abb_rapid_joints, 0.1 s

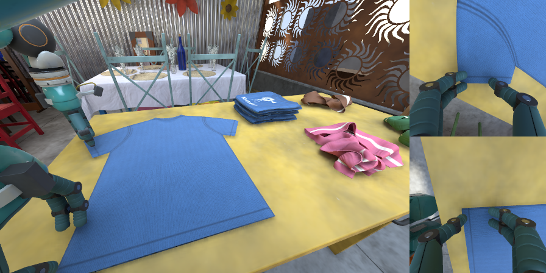R joints 100 -3 -91 82 -92 71 -89, 265 196 837, -1 1 -100, 97 25 0, 37, tips 0 -28 146, 12 27 147, -12 27 147. L joints 72 62 -75 78 -92 74 -104, 518 336 830, -1 0 -100, -70 -71 1, 37, tips 0 28 145, 12 -27 146, -12 -27 146. Torso joints 483. Base. Head 0 35. Camera 196 0 1057, 82 0 -57, 0 -100 0
T_ROB_R: MoveAbsJ [100.1,-3.2,-91.4,82.1,-91.7,70.8,-89.1], vmax, fine, tool0;
T_ROB_R: g_MoveTo 37.5;
T_ROB_R: Set_thumb [0.0,-27.9,145.5];
T_ROB_R: Set_index [11.5,26.7,146.7];
T_ROB_R: Set_middle [-11.5,26.7,146.7];
T_ROB_L: MoveAbsJ [71.7,62.2,-75.0,78.0,-91.6,73.8,-104.1], vmax, fine, tool0;
T_ROB_L: g_MoveTo 37.4;
T_ROB_L: Set_thumb [0.0,27.9,145.5];
T_ROB_L: Set_index [11.5,-26.6,146.4];
T_ROB_L: Set_middle [-11.5,-26.6,146.4];
Set_torso [483.5];
Set_base [0.0,0.0,0.0];
Set_head [0.0,34.9];

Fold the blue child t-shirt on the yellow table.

T_ROB_R: MoveAbsJ [99.2,-3.1,-92.2,81.8,-92.2,70.0,-89.5], vmax, fine, tool0;
T_ROB_R: g_MoveTo 37.6;
T_ROB_R: Set_thumb [0.0,-27.6,145.8];
T_ROB_R: Set_index [11.5,27.0,146.8];
T_ROB_R: Set_middle [-11.5,27.0,146.8];
T_ROB_L: MoveAbsJ [72.1,61.5,-77.0,77.1,-91.1,72.4,-104.1], vmax, fine, tool0;
T_ROB_L: g_MoveTo 37.6;
T_ROB_L: Set_thumb [0.0,27.8,145.5];
T_ROB_L: Set_index [11.5,-26.9,146.4];
T_ROB_L: Set_middle [-11.5,-26.9,146.4];
Set_base [-0.1,-0.2,0.0];
